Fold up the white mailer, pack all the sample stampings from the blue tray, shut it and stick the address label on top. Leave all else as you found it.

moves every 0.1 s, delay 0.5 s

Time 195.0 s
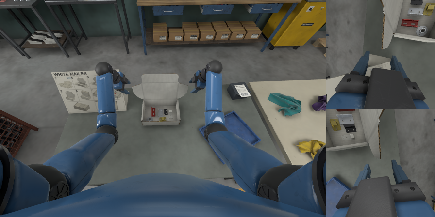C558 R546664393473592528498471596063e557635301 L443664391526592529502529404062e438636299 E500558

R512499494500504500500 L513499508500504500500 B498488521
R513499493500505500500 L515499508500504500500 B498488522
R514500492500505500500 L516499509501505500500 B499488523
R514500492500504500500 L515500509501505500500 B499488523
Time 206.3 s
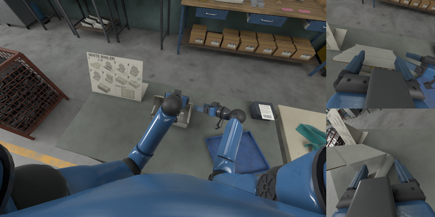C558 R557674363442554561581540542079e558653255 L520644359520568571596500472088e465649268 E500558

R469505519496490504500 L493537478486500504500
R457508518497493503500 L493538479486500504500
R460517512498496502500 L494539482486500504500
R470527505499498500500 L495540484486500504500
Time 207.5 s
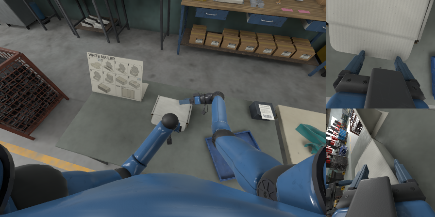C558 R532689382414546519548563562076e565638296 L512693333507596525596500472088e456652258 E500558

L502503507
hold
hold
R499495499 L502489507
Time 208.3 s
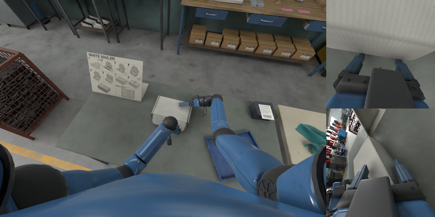C558 R532694381414547520548562562077e565637297 L513707335507597523596500471088e457651260 E500558

R499490498 L504473510498500501500
R499491498 L505478513495499501500
R499493498 L505484516493499502500
R499496498 L504490515491500503500
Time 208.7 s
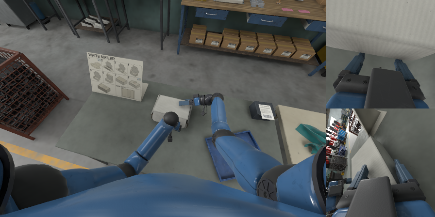C558 R532690382414547520548562561078e565638296 L513700337506597521596500472088e459651262 E500558

R499498498499500500505 L503495511490500503486
R499501498 L502498507493499502500
R499504497 L501499503496499501471
R499506496500499500500 L500500501
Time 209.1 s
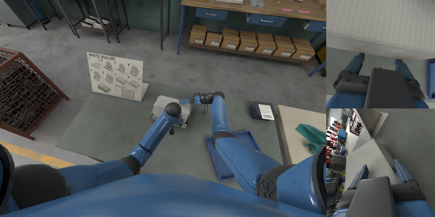C558 R532686382414547520548562561077e565639295 L515691342504599515596500472088e464648269 E500558

R498508496500499500509 L500502502499499500460
R499509497 L500501503499499500470
R499509497500499499503 L501498503500500500467
R499509497
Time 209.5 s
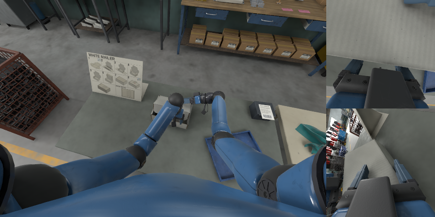C558 R532686382414547521549563561076e564639294 L515690345500600502596500471088e469644279 E500558

R498508497500500499503 L500497503501499500479
R499507498500500499500 L500498502
R500506498
R500504499 L501499502501500499500
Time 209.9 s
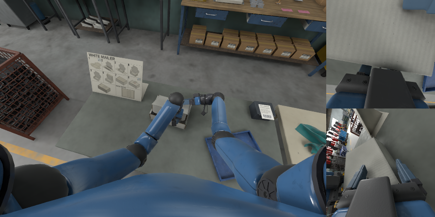C558 R532688381413546520548563561090e565639295 L516691345500600499596500472037e470643281 E500558

hold
hold
L493492496508502497510
L486483490515504495536
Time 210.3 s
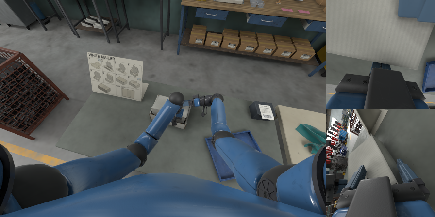C558 R531691380413546520548563561093e565639295 L516690346499600499596500472007e471642281 E500558

L488470491515504495500
L495462499512502496540
R500500500 L504469517507501498540
L511485532501500500540
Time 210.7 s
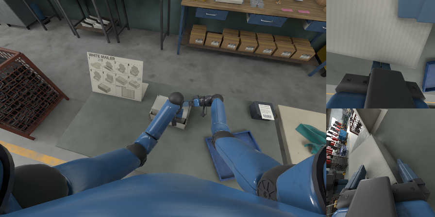C558 R531691380413546520548563561093e565639295 L516691346500600499596500472007e470643281 E500558

L510507528497500502533
L505525514495500502500
L501529503495500502500
R499499499 L499526498496500501500
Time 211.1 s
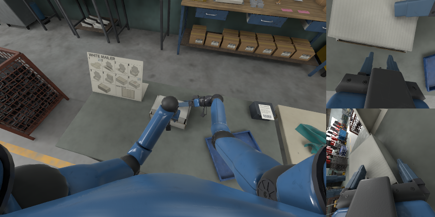C558 R531691380414546520548563561093e565639295 L512678344508598520595499467048e464648271 E500558

R501496503 L498523497497500501500
R502494508500500500484 L498520497497500501500
R500488509500503500500 L498504495
R497484507500505500500 L497489490501500500500
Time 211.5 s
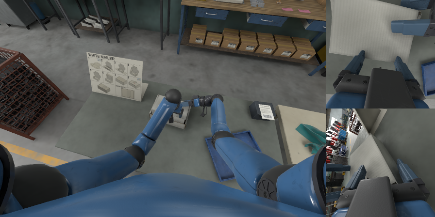C558 R531692380414546520548563561093e564639294 L514683353505599515595500467088e468644279 E500558

R496488503 L492490474503500499500
R498494500500501500500 L487501461
L490516473
R500500498 L497525494
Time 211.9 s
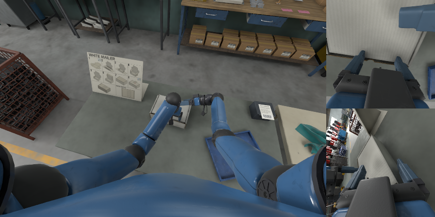C558 R532690382414547520548563561093e565638296 L514691352504599510594500467088e468644280 E500558

R499501497 L502519506500500500500
R498501494 L503507509
R497500491 L503500508
R496500490 L502498505
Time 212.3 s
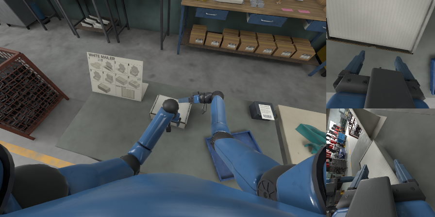C558 R531686384415547524551563559077e564639294 L511690341505599513594500467088e463648271 E500558

R499498498 L499496497
R504495505 L497490493
R518481507 L499476497505499498500
R531468503 L502462506509500497500
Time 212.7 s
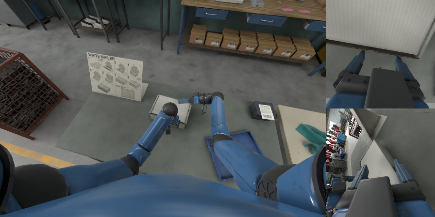C558 R530686381415547524551563559077e563641291 L511696342505599513594500467088e462649269 E500558

R537462496 L505462513509500497500
R537463492 L507469517507500498500
R528471493 L505482512
R518481495 L501495504501500500500
